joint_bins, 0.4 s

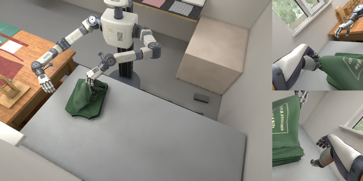R joints 60 41 -36 49 122 -63 -74, 730 -313 182, 37 51 -77, 46 62 63, 61, tips 15 9 124, 21 84 125, 4 85 125, -13 85 122, -28 87 109. L joints 110 29 -100 88 82 -37 31, 663 -5 323, 27 -23 -94, -72 60 -35, 2, tips 15 -35 126, 22 -52 126, 4 -52 127, -13 -47 122, -28 -49 109. Torso joints 658. Base. Camera 1251 461 1299, -53 -12 -84, -27 96 4

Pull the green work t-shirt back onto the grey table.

128 129 129 129 129 128 127 160 128 128 128 128 128 128 128 128 128 128 128 128 128 128 128 130 126 130 127 130 124 129 0 128 128 128 128 128 128 128 128 128 128 128 128 128 128 128 128 128 128 128
